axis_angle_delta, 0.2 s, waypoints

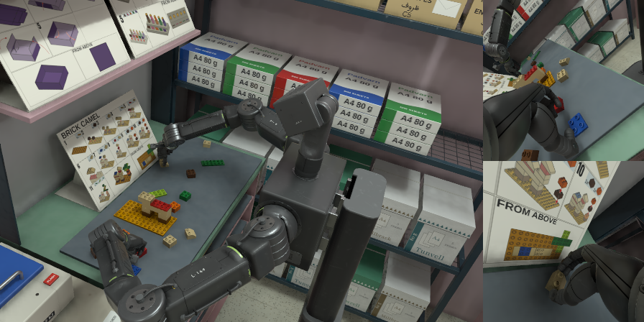R 655 -316 37, 0 0 -100, 71 -70 0, 33, tips 13 16 105, 20 61 106, 6 61 105, -8 34 56, -18 33 50. L 441 198 56, 0 0 -100, 1 100 0, 26, tips 13 -13 91, 13 -66 91, 5 -36 62, -9 -34 55, -17 -33 50. Base. Camera -49 920 1024, 24 -80 -56, -92 -38 14

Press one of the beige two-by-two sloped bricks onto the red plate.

right position: 0.0 -0.1 -0.8; rotation: -0.95 0.20 -0.23 0.4; gripper: 1.5; thumb: 0.0 0.3 0.0; index: 0.0 -0.3 0.0; middle: 0.0 -0.4 0.0; ring: 0.0 -0.1 0.0; little: 0.0 0.0 0.0
left position: 0.0 0.0 0.0; gripper: 2.6; thumb: 0.0 0.0 0.0; index: 0.0 0.0 0.0; middle: 0.0 0.0 -0.1; ring: 0.0 0.1 0.0; little: 0.0 0.0 0.0
base: 0.0 0.0 0.0
